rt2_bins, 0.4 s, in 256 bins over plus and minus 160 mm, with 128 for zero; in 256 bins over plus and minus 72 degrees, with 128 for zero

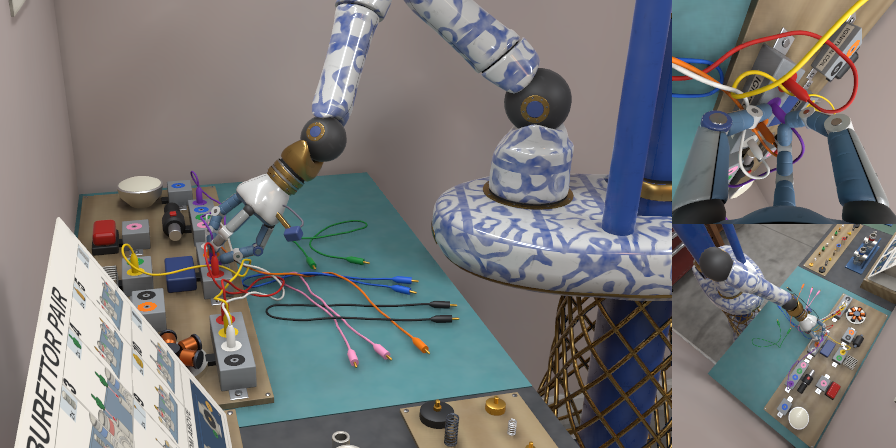R 594 186 893, 69 22 -69, 65 22 73, 13, tips 0 -24 146, 8 5 140, -7 5 140. Base. Camera 351 1390 1476, 4 -91 -41, -100 -4 1

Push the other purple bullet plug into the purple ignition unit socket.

0 127 127 137 128 128 128 226 128 134 127 136 132 135 119 132 135 128 128 128
